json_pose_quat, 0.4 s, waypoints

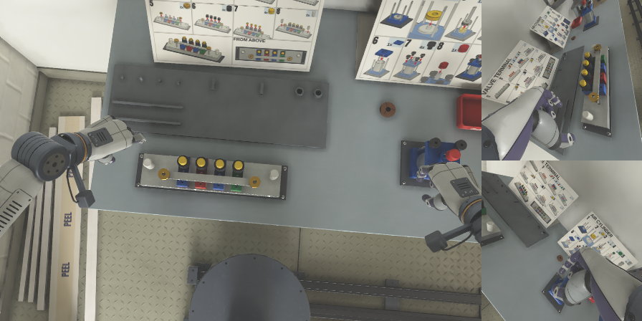R 437 -293 233, 0 0 -100, 95 30 0, 14, tips 15 26 124, 15 67 125, 6 43 74, -10 40 66, -22 39 60. L 470 342 165, 1 0 -100, -63 78 0, 40, tips 15 -9 125, 15 -86 126, 6 -44 73, -10 -40 64, -21 -39 59. Camera 325 86 1078, 16 0 -99, 9 -100 1
{"right": {"position": [0.437, -0.293, 0.233], "rotation": [0.001, -0.593, -0.806, -0.002], "gripper": 0.014, "thumb": [0.015, 0.026, 0.124], "index": [0.015, 0.067, 0.125], "middle": [0.006, 0.043, 0.074], "ring": [-0.010, 0.040, 0.066], "little": [-0.022, 0.039, 0.060]}, "left": {"position": [0.470, 0.342, 0.165], "rotation": [0.004, -0.334, 0.943, 0.001], "gripper": 0.040, "thumb": [0.015, -0.009, 0.125], "index": [0.015, -0.086, 0.126], "middle": [0.006, -0.044, 0.073], "ring": [-0.010, -0.040, 0.064], "little": [-0.021, -0.039, 0.059]}}

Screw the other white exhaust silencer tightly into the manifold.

{"right": {"position": [0.437, -0.293, 0.232], "middle": [0.006, 0.044, 0.074], "ring": [-0.010, 0.041, 0.066], "little": [-0.022, 0.039, 0.059]}, "left": {"position": [0.487, 0.392, 0.191], "rotation": [0.000, -0.596, 0.803, 0.002], "gripper": 0.047, "thumb": [0.015, -0.005, 0.125], "index": [0.015, -0.090, 0.126], "middle": [0.006, -0.044, 0.074], "ring": [-0.010, -0.040, 0.066]}}
